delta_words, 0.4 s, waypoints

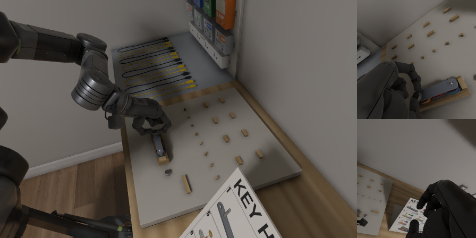R -176 -29 249, 0 100 0, 100 0 1, 11, tips 18 29 106, 17 65 108, 6 44 74, -10 40 66, -21 39 60. L -124 465 418, 0 100 0, -90 0 -44, 0, tips 11 -36 106, 26 -57 108, 7 -45 70, -10 -42 62, -22 -41 56. Base. Camera 533, -8 70 71, 99 12 0

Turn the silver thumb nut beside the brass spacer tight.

R right 0 open 1t500499500i500500500m500500501r500501500l501500500 L down 1 away 1 tipaway 0 open 3t496502500i503497500m500500499r500500500l501500499 B500500500
